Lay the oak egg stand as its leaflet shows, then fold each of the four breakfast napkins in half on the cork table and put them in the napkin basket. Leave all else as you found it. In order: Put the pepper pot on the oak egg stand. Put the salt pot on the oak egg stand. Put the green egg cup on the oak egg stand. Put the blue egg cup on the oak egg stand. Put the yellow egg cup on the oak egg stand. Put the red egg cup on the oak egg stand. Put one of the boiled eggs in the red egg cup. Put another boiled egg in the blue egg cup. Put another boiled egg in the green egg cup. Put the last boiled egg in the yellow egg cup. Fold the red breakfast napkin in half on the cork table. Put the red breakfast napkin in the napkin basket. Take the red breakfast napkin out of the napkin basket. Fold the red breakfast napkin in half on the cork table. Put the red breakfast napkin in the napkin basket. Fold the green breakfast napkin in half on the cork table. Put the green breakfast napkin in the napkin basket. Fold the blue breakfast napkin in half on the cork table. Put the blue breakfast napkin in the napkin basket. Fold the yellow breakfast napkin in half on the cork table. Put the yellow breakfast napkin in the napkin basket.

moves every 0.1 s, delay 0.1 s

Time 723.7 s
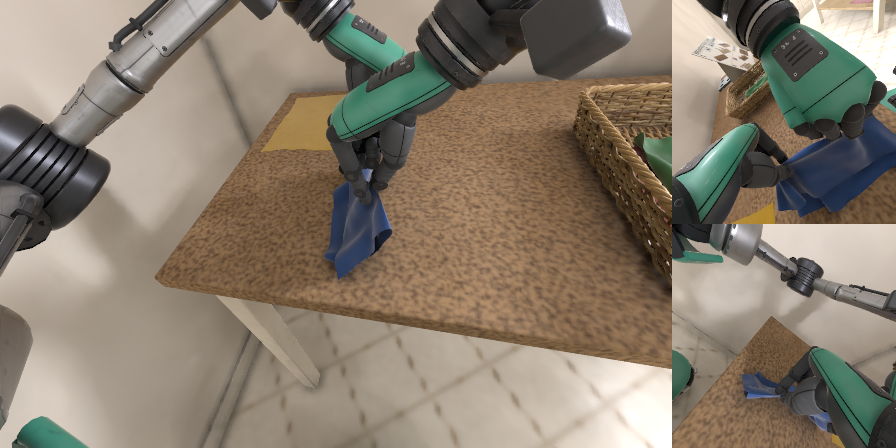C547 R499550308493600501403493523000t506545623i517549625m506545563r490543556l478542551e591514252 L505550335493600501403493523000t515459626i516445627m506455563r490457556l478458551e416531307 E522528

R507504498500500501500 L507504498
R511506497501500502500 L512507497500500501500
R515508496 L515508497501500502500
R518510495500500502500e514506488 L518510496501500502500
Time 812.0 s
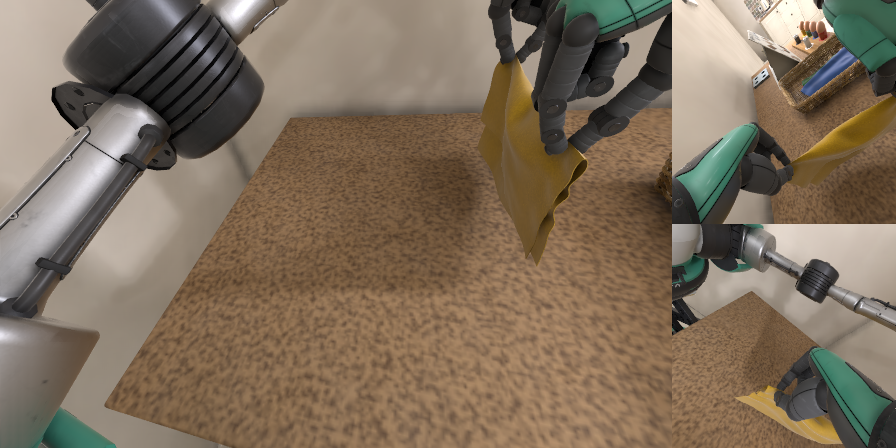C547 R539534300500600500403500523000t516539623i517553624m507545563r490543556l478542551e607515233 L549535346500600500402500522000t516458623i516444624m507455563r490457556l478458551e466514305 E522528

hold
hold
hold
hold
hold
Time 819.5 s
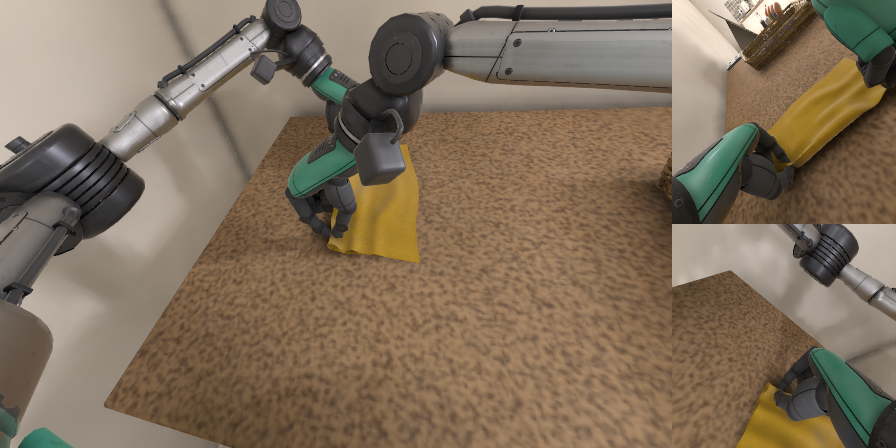C547 R486568311505600499403505522000t516539623i517553624m507545563r490543556l478542551e577519263 L497571358498600500405498532000t516461622i517446622m506457570r490460562l479460556e422537309 E522528

Li500503500m500500497r500500497l500500498
Lm500500497l500499498
Lt500499500i500502500m500500497r500499497l500499498
Lt500500501i500500501l500499498
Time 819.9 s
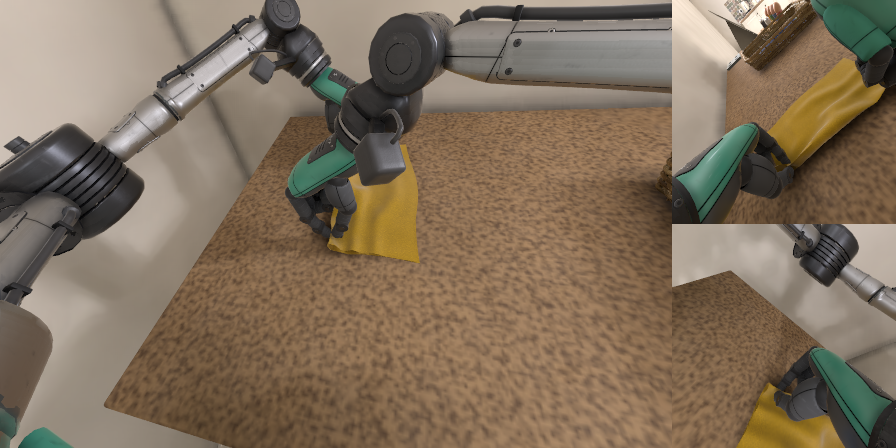C547 R486568312505600499403505522000t516539623i517553624m507545563r490543556l478542551e577519263 L497570358498600500405498532000t516461622i517446623m506456566r490460559l479459553e421537309 E522528

L500500500t500501501i500499501m500499499r499499499l500500499
Lt499502501i499498501m500499501r499499501l500501501
R499501500500500501500 Lm500500503r500500503l501501503
R499502500501500502500 Lm500501504r500500504l501501504
R500503500501500502500 Lt500501500i500497501m500501504r500501504
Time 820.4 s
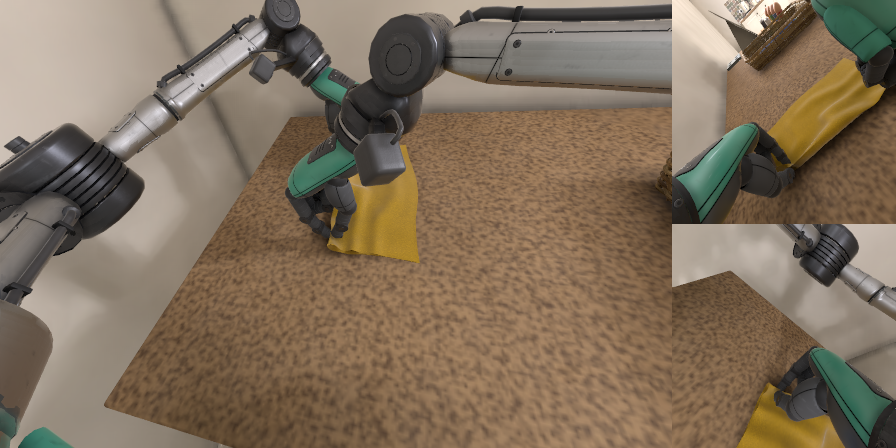C547 R486568312504600499403504522000t516539623i517553624m507545563r490543556l478542551e577520263 L497570358498600500405498532000t515463624i516446624m507456566r490459559l478460553e422537309 E522528

R500502500500500502500 Lm500500504l500501502
Lt500501500r500500502l500501502
R500500500 Li499497501m500500502r500500502
Lm500500502
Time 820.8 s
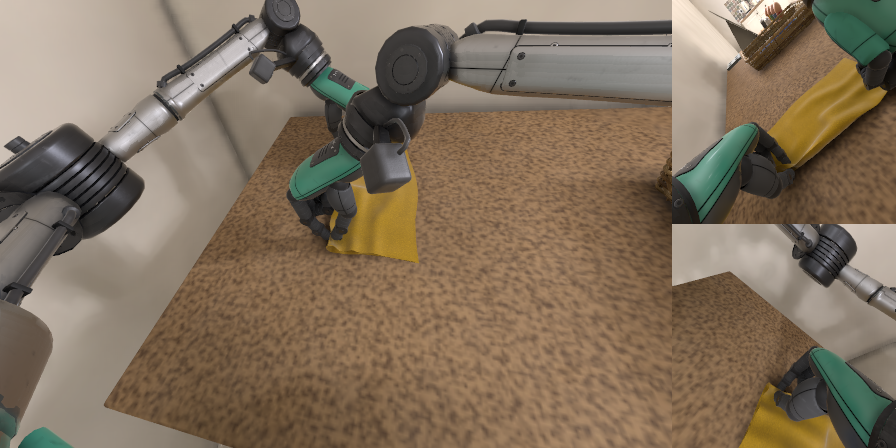C547 R486569312501600499402502522000t516539623i517553624m507545563r490543556l478542551e578521263 L497570358498600500405498532000t515464624i517445624m507456571r490459563l479461557e422537309 E522528

Ll500500501
Lr500500501
Lt500501500
Rt500502499i500498499m500500502r500499502l500499501 L500500500t500502500i499496501
Rt500496500i500504500m500498507r500499503l501499503 Lt500504500i499494501m500500501r500500501l501500501
Rt500492501i499508501m499499510r500498508l501497506 Lt500504501i499493501m500500502
Rt500492501i499509501m499499508r500499505l501498507 Li499493501r500500501l500500501
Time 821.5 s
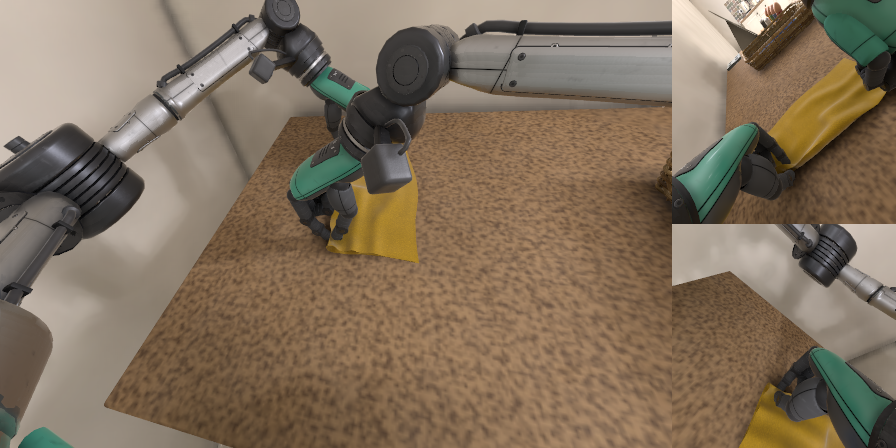C547 R486569312501600499402502522000t515539623i516554624m507544565r490542557l478541552e578521263 L497570358498600500405498532000t515466624i516444624m507456573r490459565l479461558e422537309 E522528

Ri499506501m500500505 Li499493501
Rm500500502r500500502 Lt500501500i499493501
Rm500500501l500500501
Rr500500502 Li499494502
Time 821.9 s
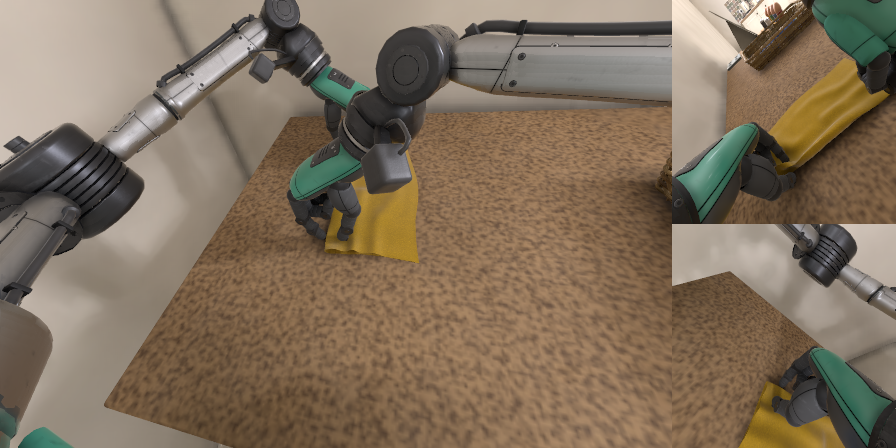C547 R486569312501600499402502522007t515531624i516562625m506543574r490541563l479539559e578521263 L497570358498600500405498532006t515469625i516439625m507456575r490459566l478461559e422537309 E522528

Rr500500502
hold
Rr500499501
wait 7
R500500500500500499500 Li499497500
hold
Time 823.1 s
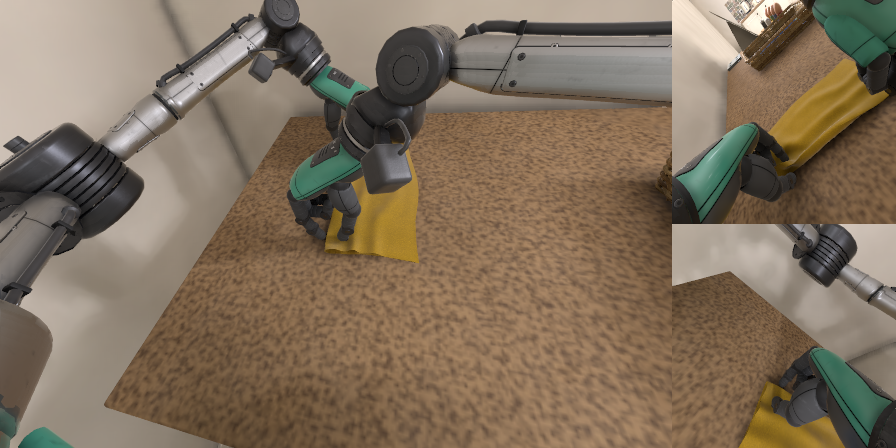C547 R486569312501600499402502522007t515531624i516563625m506544574r490540566l479539559e578521263 L497570359498600500405498532007t515469624i515437626m507456575r490459566l478461559e422537309 E522528

R500501500500500499500
hold
hold
Rt499503500i500496500 Lt500495500i500503500
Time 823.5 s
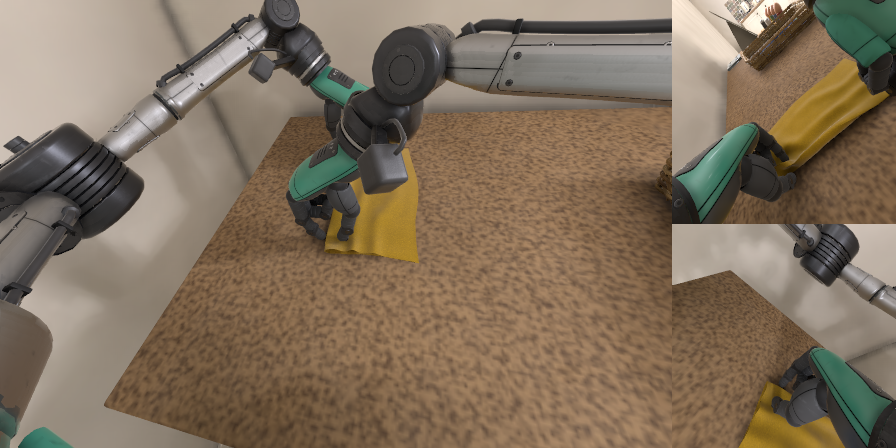C547 R486570312503600499402503522007t515531624i516563625m506544574r490540566l479539559e578521263 L497570359498600500405498532007t515469624i515437625m507456575r490459566l478461559e422537309 E522528

Li500504500
Rt500503500i501495500 Lt500495500
Rt500503501i501493500 L500501500t500495500i500505500
Rt500503500 Lt500495500i501505500
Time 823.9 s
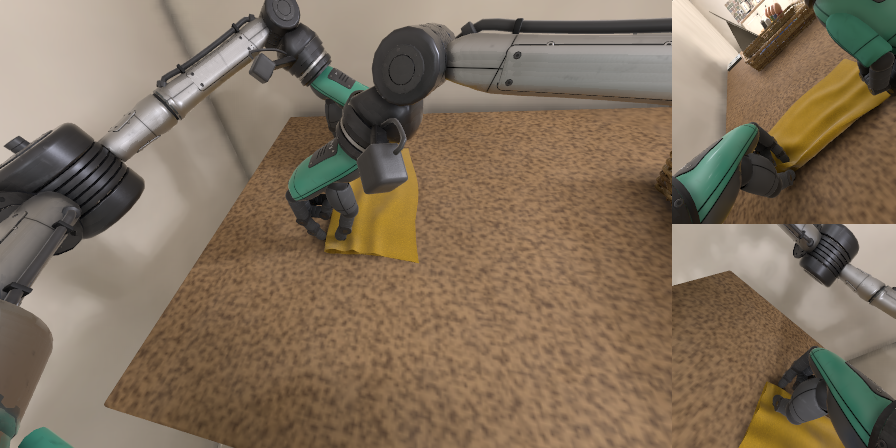C547 R485569312503600499402503522003t515534624i516561626m506544574r490540566l479539559e578521263 L497570358498600500405498532001t515464624i515440626m507456575r490459566l478461559e422537309 E522528

Rt500504500i501491499 Lt500495500i501506500
Rt500505500i501490498 Lt500495500i501506500
Ri501491498 Lt500494500i501507500
Rt500504500i501493498 Lt500494500i501508499
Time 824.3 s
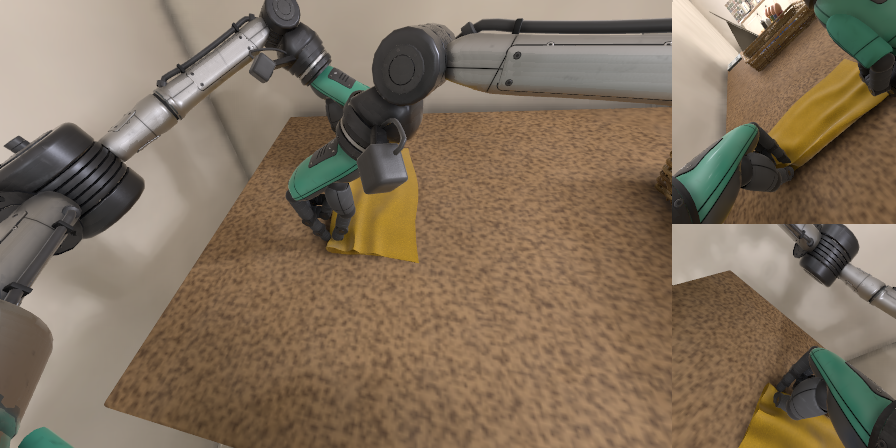C547 R486569312503600499402503522000t515538625i516554626m506544574r490540566l479539559e578521263 L497570358498600500405498532000t515459625i516444627m507456575r490459566l478461559e422537309 E522528

Rt500506500 Lt500494499i501509497
Rt500507499i500498499 Lt501494497m500500499
Rt500504499i501496499 Lt501488496i502515495m500500497r500500498l501499498
Rt500507497i501491497m500500499r500500499l500500499 Lt502486496i503516495r500500497
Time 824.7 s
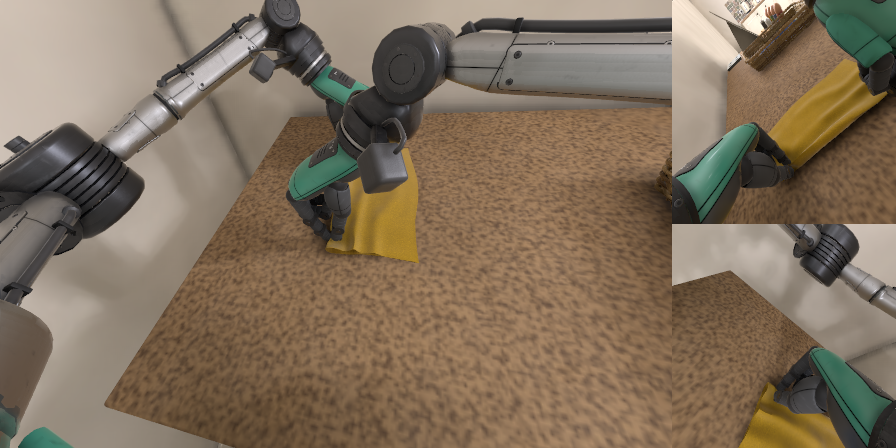C547 R486569312503600499402503522000t515541625i516555626m506544574r490540566l479539559e578521263 L497570358498600500405498532000t515459625i516445626m507456574r490459566l478461559e422537309 E522528

Rt501511496i502487496m500500497r500500497l501500497 Lm500500497l501499497
Rt501511496 Lm500500497r500500497
R500501500m500500497r500500497l501501497 Lm500500497r500500497l500500498
Ri502488496m500500497r500500497l501500497 Lt501486495m500500497l500500498
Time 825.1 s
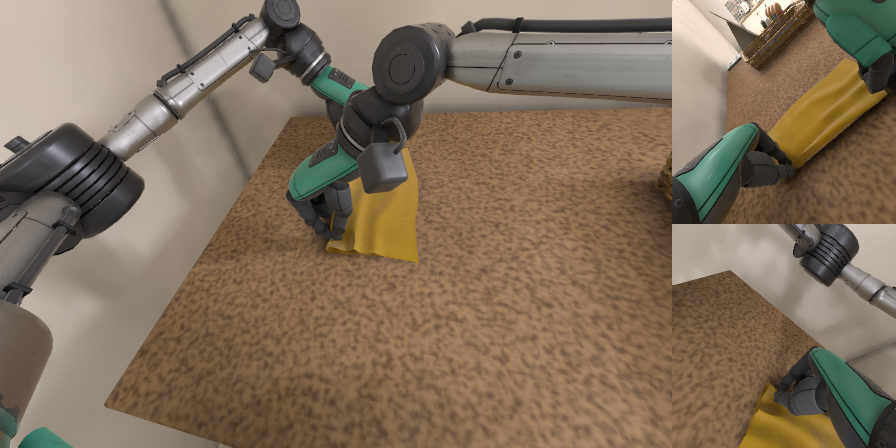C547 R486569312503600499402503522000t515540625i516553626m506544571r491540563l479539557e578521263 L497570358498600500405498532000t515459626i517446626m507456570r490459562l479460556e422537309 E522528

Rt501512496m500500497l500500498 Lm500500497r500500497l500500498
Rm500500497r500500497l500500498 Lm500500497l500499498
Rm500500497r499500497l500500498 Lm500500497r500499497l500499498
Rm500500497l500501498 Lm500500497l500499498
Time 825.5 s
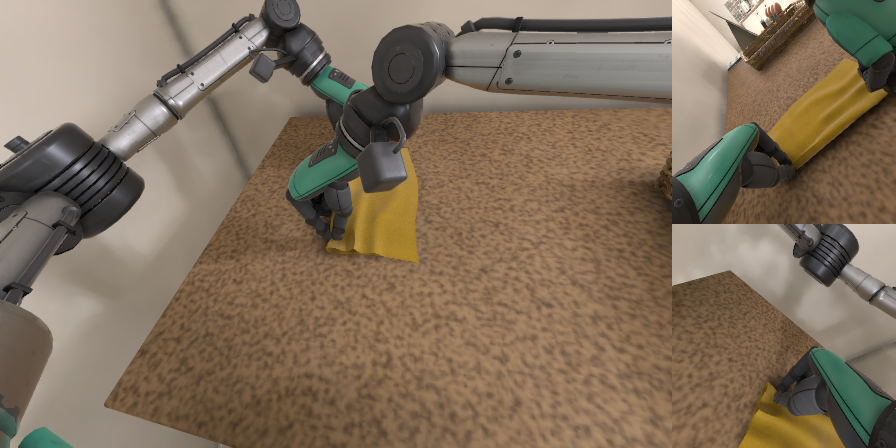C547 R486569312503600499402503522000t515540625i516552626m506544567r491540560l479539554e578521263 L497570358498600500405498532000t515460626i517446626m507456566r490459559l479459554e422537309 E522528

Rm500500497r500501498 Lr500499498l500499498
Rm500500497l500501499 Li501515495m500499498
Rm500501498r500501499l500501499 Lr500499499
Rr499501499
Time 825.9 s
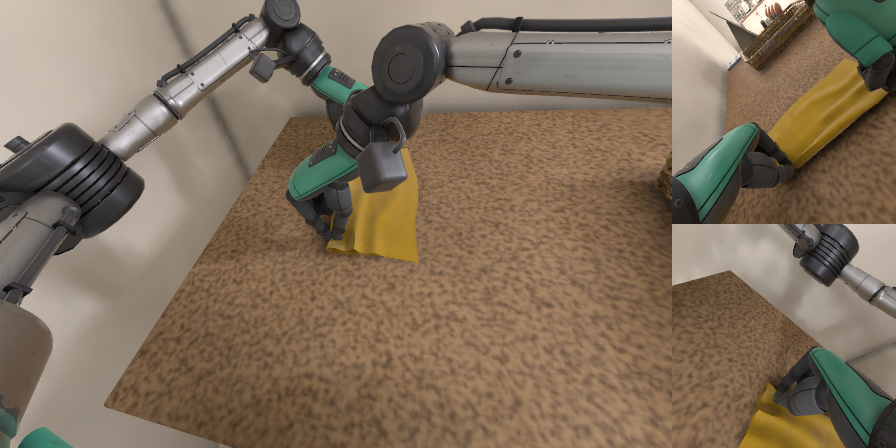C547 R486569312503600499402503522000t515540625i516552626m506544564r491541558l479540552e578521263 L497570358498600500405498532000t515460626i516447626m507456563r490458557l478458551e422537309 E522528

Rm500501499l500501499 Lr499499499
R500501500r500501499 L499500500
R500500500r500501499 L499499500
R500498500r500502499 L500497501
R500497500 L500496501e499495500
R500496500 L500496500
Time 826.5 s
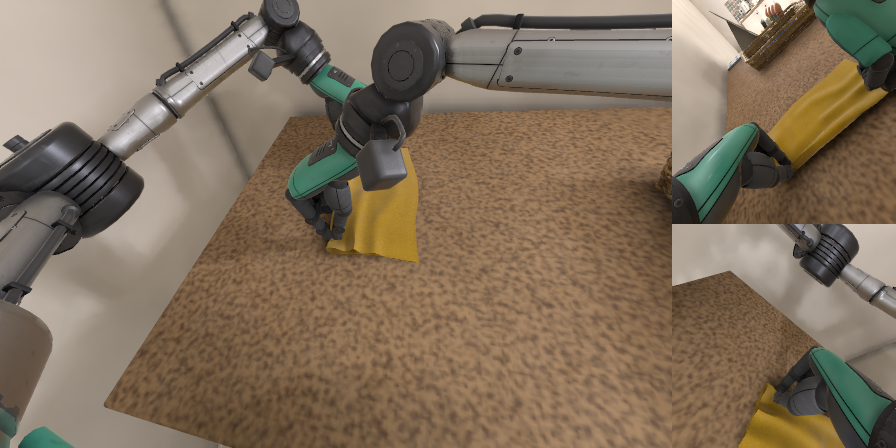C547 R486569312503600499402503522000t515540625i516552626m506545562r490543556l478542551e578520263 L497569358498600500405498532000t515460626i516446626m507455563r490458556l478458551e422536308 E522528

R500496500 L500496499
R500495500 L500495499
R500495499 L500495499
R500496500 L500496500
